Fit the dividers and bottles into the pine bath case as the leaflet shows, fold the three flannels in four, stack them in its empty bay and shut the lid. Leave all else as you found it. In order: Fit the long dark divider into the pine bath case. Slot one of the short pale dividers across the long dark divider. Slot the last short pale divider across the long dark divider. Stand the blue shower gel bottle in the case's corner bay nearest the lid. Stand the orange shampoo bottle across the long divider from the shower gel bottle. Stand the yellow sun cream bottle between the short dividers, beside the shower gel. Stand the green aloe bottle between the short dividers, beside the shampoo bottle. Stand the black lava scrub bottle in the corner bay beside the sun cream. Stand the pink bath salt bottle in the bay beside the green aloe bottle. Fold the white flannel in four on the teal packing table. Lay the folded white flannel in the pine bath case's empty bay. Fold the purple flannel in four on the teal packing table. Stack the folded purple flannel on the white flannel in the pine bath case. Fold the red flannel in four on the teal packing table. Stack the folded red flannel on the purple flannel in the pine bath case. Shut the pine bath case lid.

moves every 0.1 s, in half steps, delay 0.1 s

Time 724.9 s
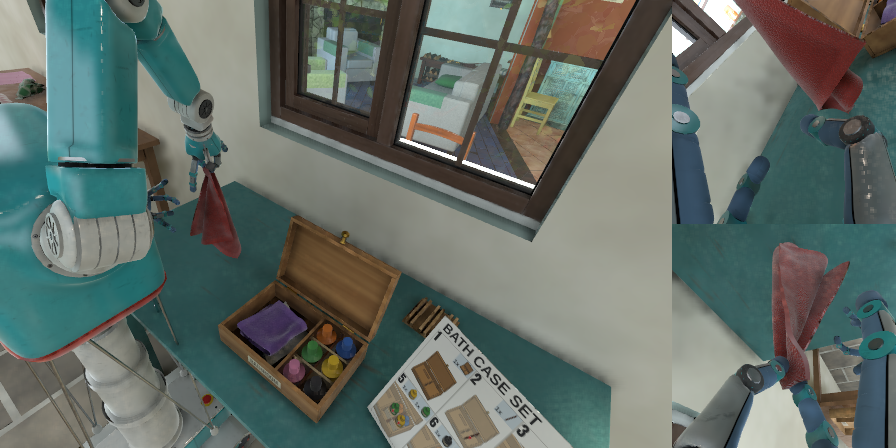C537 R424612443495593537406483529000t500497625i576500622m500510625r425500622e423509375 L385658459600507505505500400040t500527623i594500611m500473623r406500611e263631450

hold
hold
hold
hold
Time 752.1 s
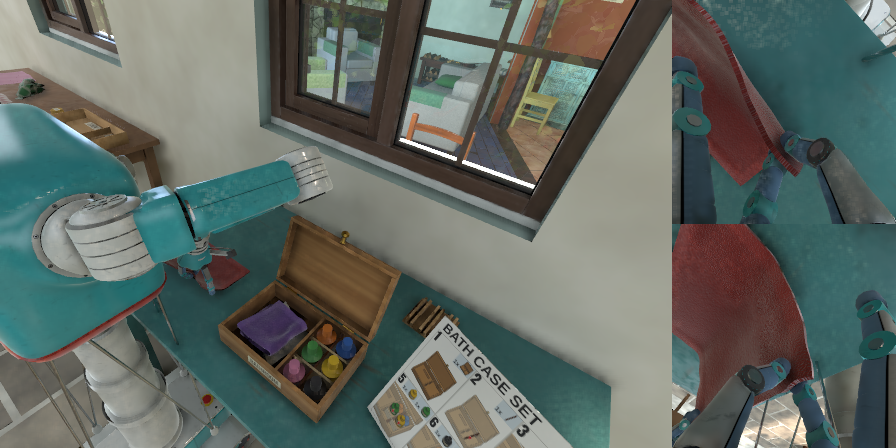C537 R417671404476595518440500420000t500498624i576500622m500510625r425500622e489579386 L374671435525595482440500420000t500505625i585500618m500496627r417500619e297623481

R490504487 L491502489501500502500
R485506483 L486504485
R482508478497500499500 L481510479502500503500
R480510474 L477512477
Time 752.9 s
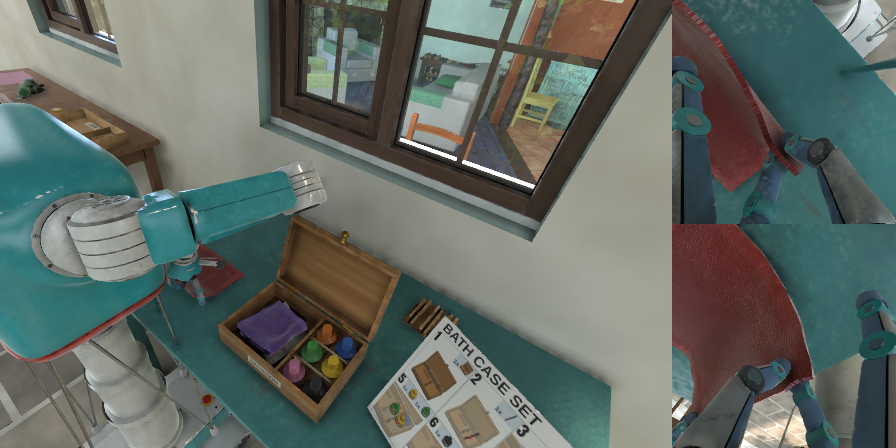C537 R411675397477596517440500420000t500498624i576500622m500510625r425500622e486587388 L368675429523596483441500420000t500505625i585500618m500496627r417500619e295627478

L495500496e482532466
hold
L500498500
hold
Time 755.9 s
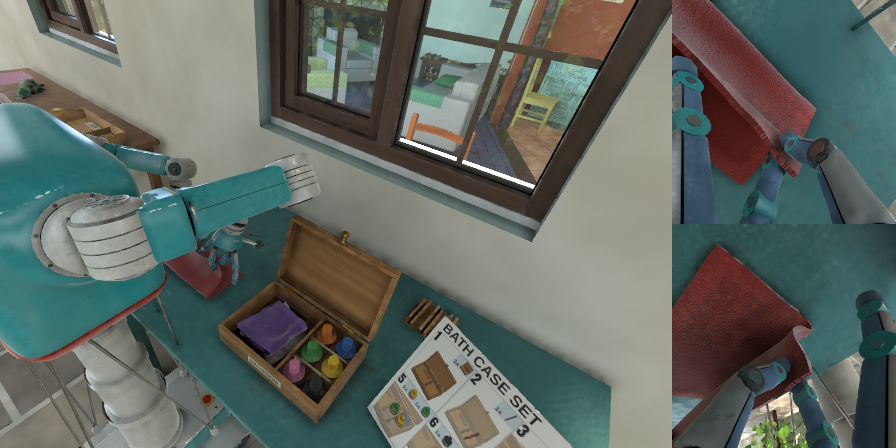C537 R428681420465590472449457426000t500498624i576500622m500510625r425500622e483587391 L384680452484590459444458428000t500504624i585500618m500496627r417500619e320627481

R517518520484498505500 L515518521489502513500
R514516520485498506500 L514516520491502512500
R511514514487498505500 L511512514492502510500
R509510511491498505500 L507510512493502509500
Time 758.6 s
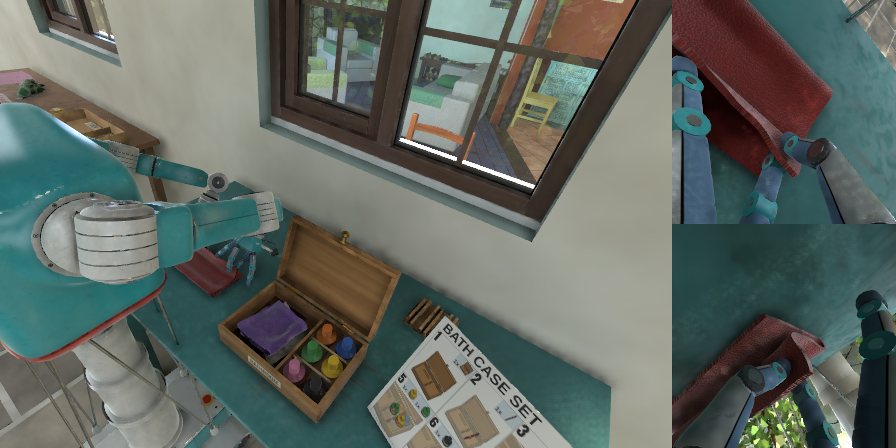C537 R434693430454572448459431441000t500498624i576500622m500510625r425500622e462613398 L391693462464572441455431444000t500504624i585500618m500496627r417500619e345628473

hold
Rt500523483i501500499m500465472r499500499 Lt500477483m500539470r497500498
Rt500511490i507500496m500477483r493500496 Lt500488490i504500497m500525483r494500496
Rt500491499i512500493m500497494r488500494 Lt500505497i507500495m500502493r494500495
Rt500484500i515500491m500510498r485500491 Lt500515500i511500491m500484497r490500492
Rt500482500i514500491m500512499r487500491 Lt500516500m500479498
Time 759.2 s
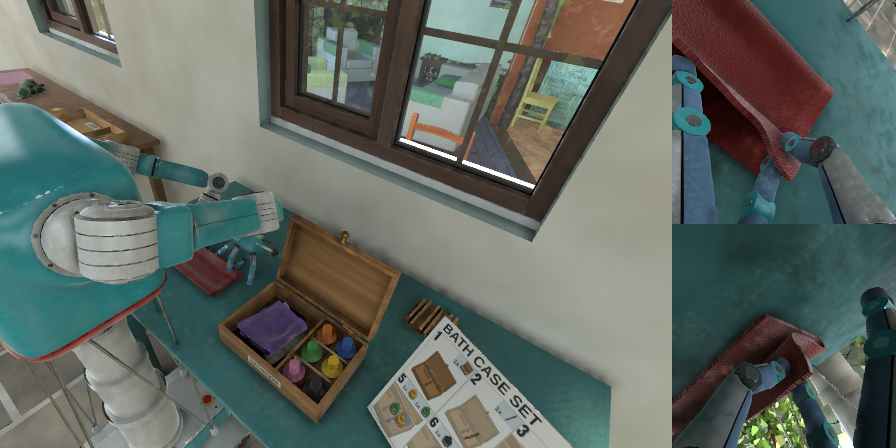C537 R434693430454572448459431441000t500497623i581500619m500509624r419500619e462613398 L391693462464572441455431444000t500505623i586500617m500496627r414500617e346627473

Rt500485500i510500492m500513501 Lt500515501i507500494m500481496r492500493
Rt500494500i506500495m500506501r494500495 Lt500506500i506500495m500491499r494500495
Rt500499500r495500496 Lt500501500i503500497m500499499
Ri502500498r496500497 Lt500498500i503500497m500502501r495500496
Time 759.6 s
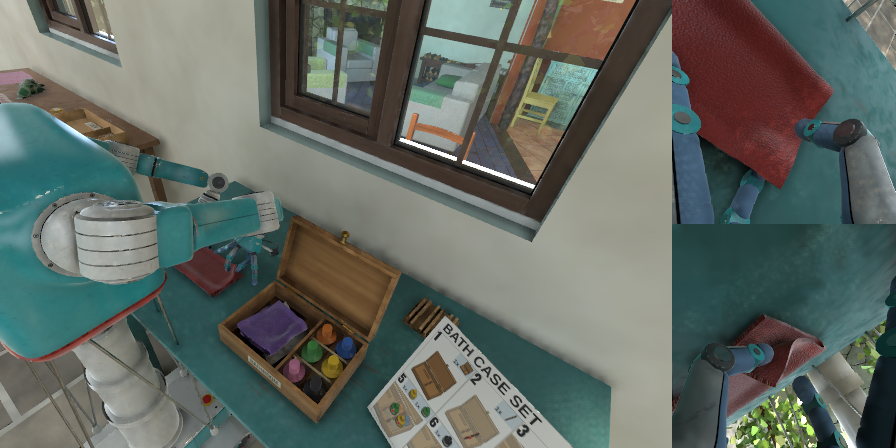C537 R434693430454572448459431441029t500478623i594500610m500520623r410500614e462613398 L391693462464572441455431444031t500522623i594500611m500478622r409500613e346627473

Rr497500497 Li501500499r497500497
Rt500501500r497500497 Lr497500497
Rr497500497 Lr498500498
Rr498500498
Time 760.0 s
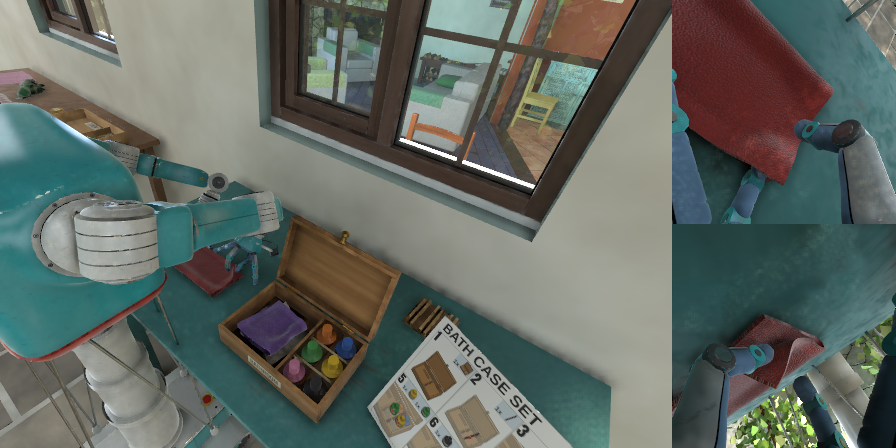C537 R434693430454572448459431441028t500480623i596500609m500520623r407500612e462613398 L391693462464572441455431444027t500520623i596500608m500480623r406500610e346627473

hold
hold
R500496500502500499500r498500498 L500496500502498499500
R504494502503500498500r498500498 L500494504503498498500
R508492505507500496500r498500498 L502492508506500494500
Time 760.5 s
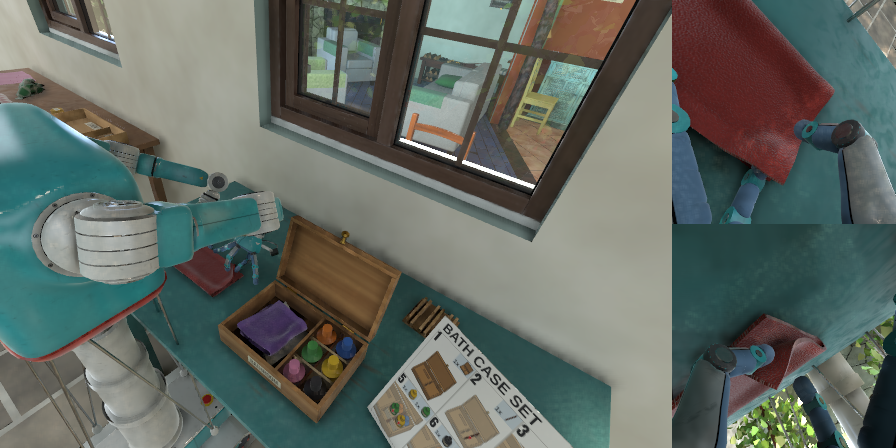C537 R435693430454572448458431440027t500480623i596500608m500520623r409500613e462613398 L391693462465572441455431443027t500520623i596500608m500480623r404500609e345627474

R510488508510500494500 L507488512508500493500
R513482511514500492500 L507482517511500491500
R516478511515500491500r496500497 L507478519514498489500
R515472510517502490500 L505472516515498486500
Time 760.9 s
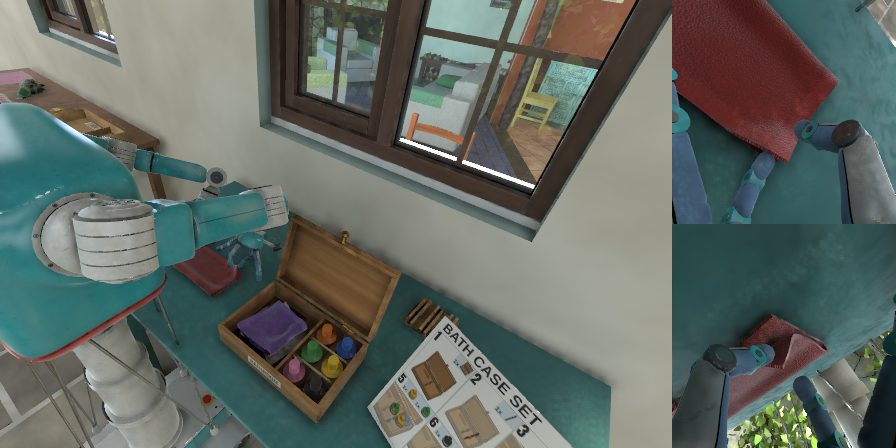C537 R437690432458578455455438435027t500480623i596500608m500520623r410500614e467608397 L393690465469578446451438438027t500520623i596500608m500480623r404500609e343626476

R511468507521502488500 L503468512516498484500
R509464504523502488500r497500497 L501464509518498483500
R508462502522502490500r497500497 L500460507518498483500
R507462500519502489500r497500497 L499462505516498484500
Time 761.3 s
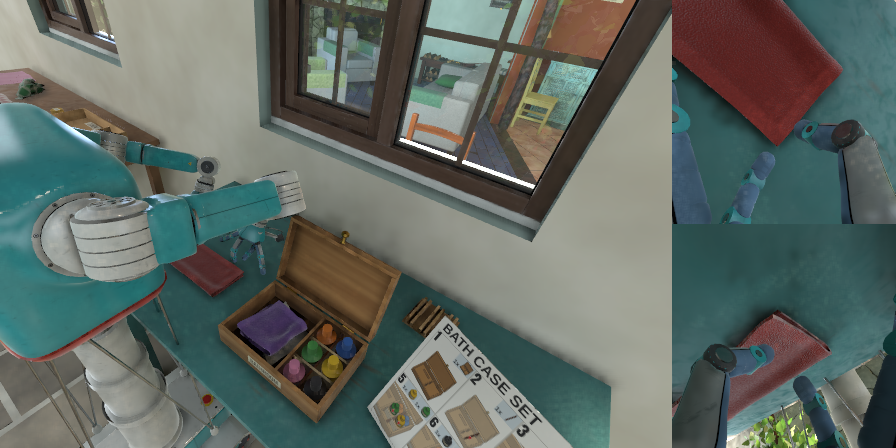C537 R440684434464588468450453427027t500480623i596500608m500520623r407500611e476597395 L394684468480587456446452431027t500520623i596500608m500480623r404500609e335623481

R506464499519502489500r498500498 L499464505514498485500e460494512
R504470500517502493500 L498470504512498486500
R503476498513502495500 L497476502510498489500
R502482499509502495500r498500498 L499484503508498493500
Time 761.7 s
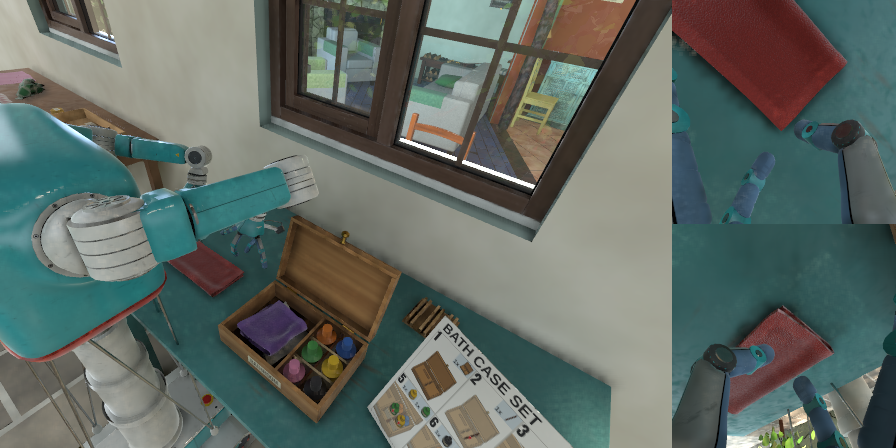C537 R442678435470593480446466423027t500480623i596500608m500520623r408500612e482586392 L394678470490593465442466426027t500520623i596500608m500480623r404500609e327621484

R500488500505500497500r498500498 L501490502504500495500
Rr498500498 L500494500
R499496498
hold
Rr496500497
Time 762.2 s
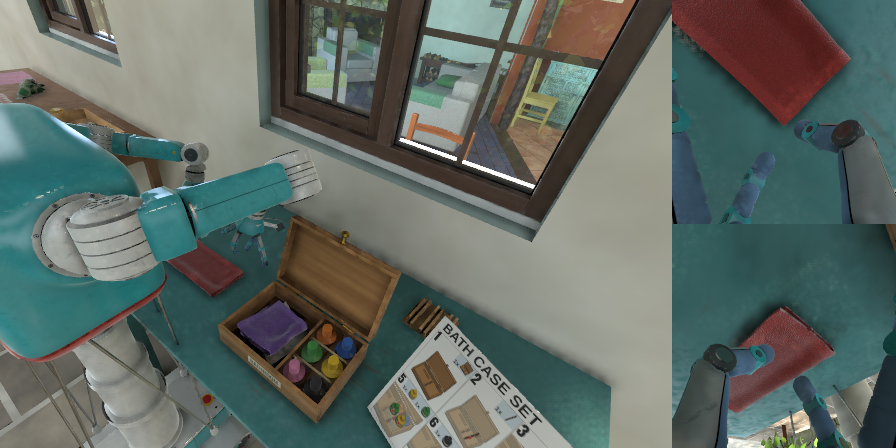C537 R442676435472594483445470422027t500480623i596500608m500520623r410500614e484583391 L394676471493594468442470425027t500520623i596500608m500480623r404500609e325620485

hold
hold
R501496497502498499500r497500497 L499496498501498502500t500507500m500493500
R501494495502494499500r497500497 L500496496503494501500
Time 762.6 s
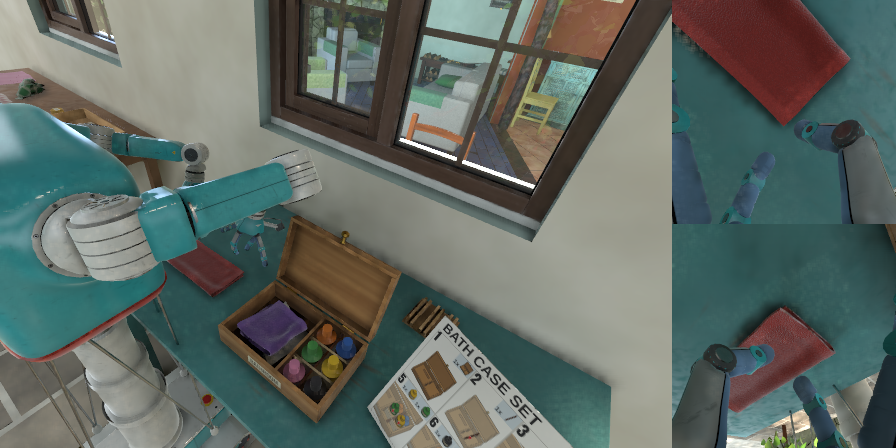C537 R442676435472594483445470422027t500480623i596500608m500520623r407500611e484583391 L394676470493594468442470425027t500520623i596500608m500480623r404500609e325620485

R501490490503490498500r497500497 L502498492504488502500
R501488486506486499500r498500498e503482498 L503498489505484504500
R504484479508480498500 L505498485508478505500
R505482474509474495500 L506498483510472506500
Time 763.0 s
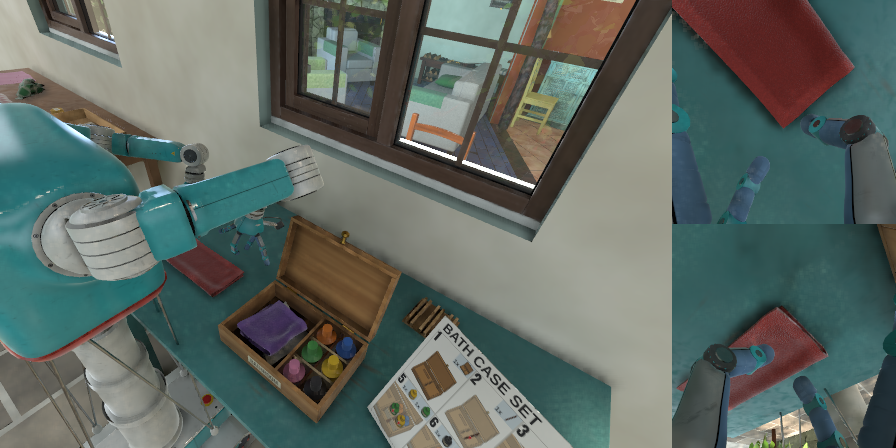C537 R442675433474595484452473416027t500480623i596500608m500520623r408500612e484581390 L395676469493595470450471418040t500527623i596500608m500473623r404500609e325620484

R504478472510470494500r496500496 L507496480510468506500
R506478471511468496500 L508496479510466506500
R506476471511468496500 L507498477511466507500
R505478469511468496500 L509498476511468507500
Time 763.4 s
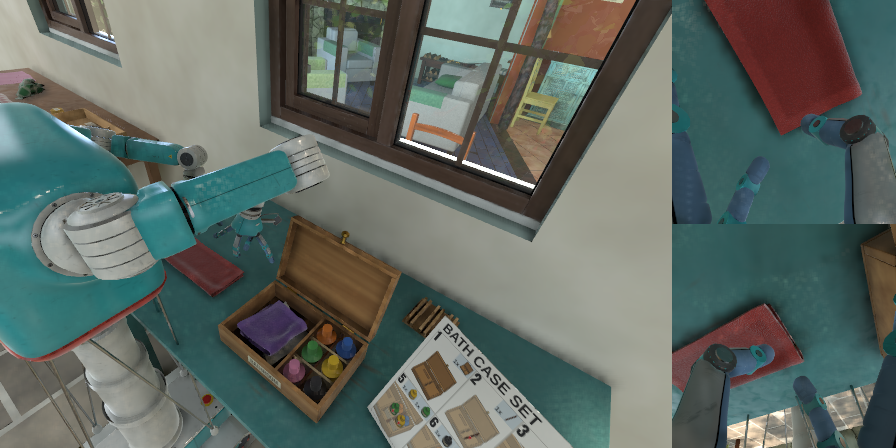C537 R444671427481597487471481406027t500480623i596500608m500520623r408500612e487574388 L396676465495597476472476407041t500527623i596500608m500473623r404500609e326621484

R506478471511468496500 L511498475511466507500
R506478471510470494500 L513500474512466505500
R506476471510470494500 L517502469511466503500
R507478468511468496500 L521502464509466504500
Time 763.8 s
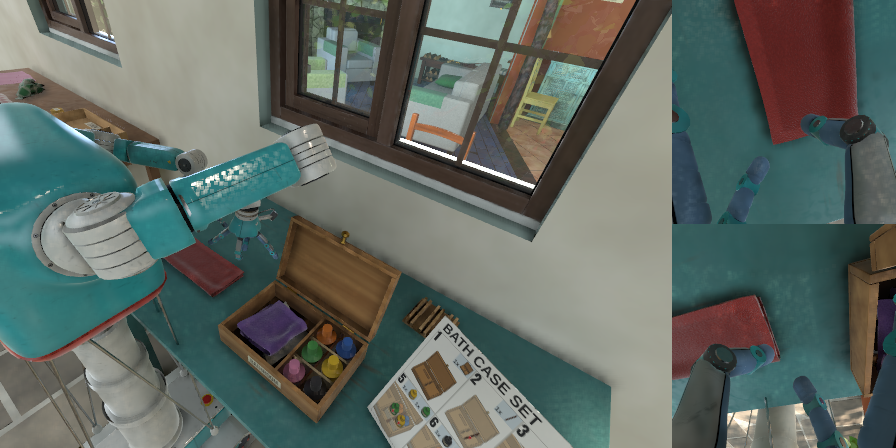C537 R446666421487599491493490401027t500480623i596500608m500520623r408500612e489568384 L399677460496598483497483401041t500527623i596500608m500473623r404500609e329623482

R509480469510468497500 L525504460508464502500
R511484468509468495500 L528506458508464502500e529526474
R512486465507468496500 L529508455507464500500
R513488462505468497500 L529506455509464499500
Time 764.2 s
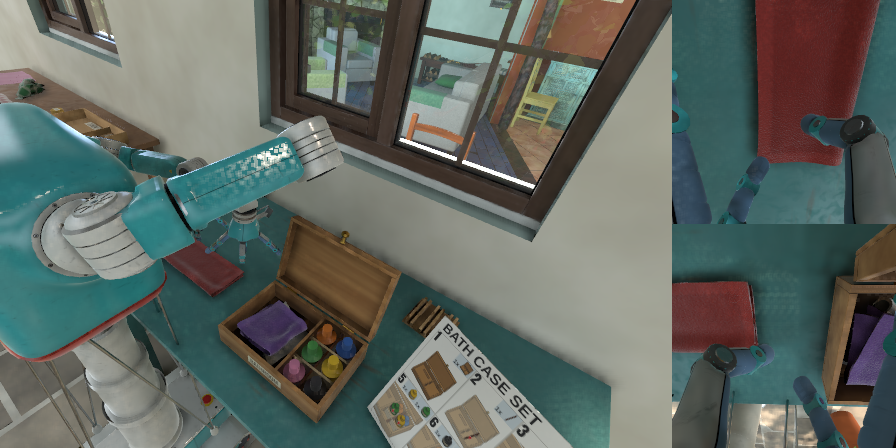C537 R448663415492600496517497402027t500480623i596500608m500520623r408500612e491562379 L405678452498599488524489403041t500527623i596500608m500473623r404500609e335627478

R517492462505466497500e511482475 L531506454509464499500
R519494461503466498500 L531506454507464500500
R519494461502466496500 L529508455507466500500
R519494461502466496500 L529508455508466502500
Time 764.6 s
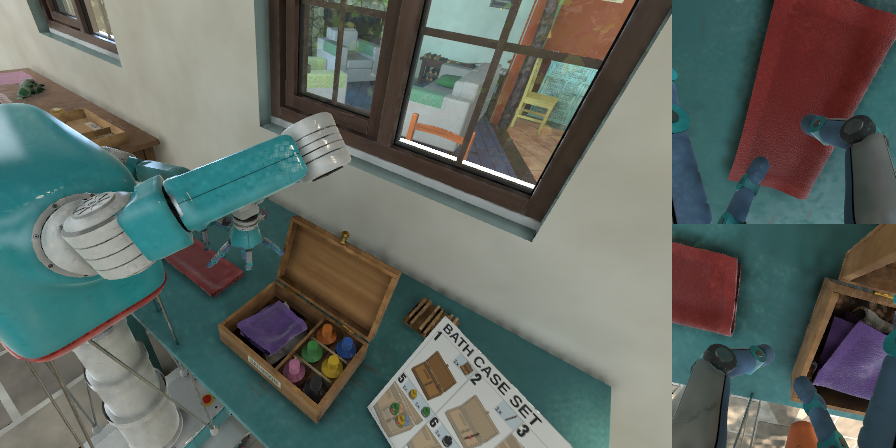C537 R452662407495600497541500409027t500480623i596500608m500520623r408500612e494559374 L412680442500600493548494413041t500527623i596500608m500473623r404500609e342632471

R521494460502466496500 L529510455508466502500
R521494460502468496500 L530512457507468500500
R519492461503468498500 L529518459506472499500
R518494459502468499500 L528526465504476500500e533500473
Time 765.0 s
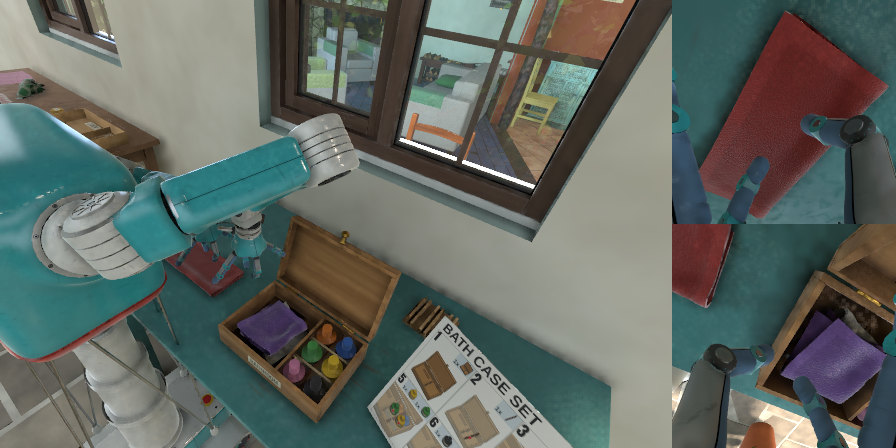C537 R456661399498600498562500422027t500480623i596500608m500520623r408500612e497556367 L418683433500600499568499427041t500527623i596500608m500473623r404500609e351635463

R519494461501470497500 L527530470502480499500e530498476
R518496464502472496500 L525530476502484499500
R515496470502478499500e514504461 L522526478500488500500
R511496475502484499500e515510463 L515520482500490500500
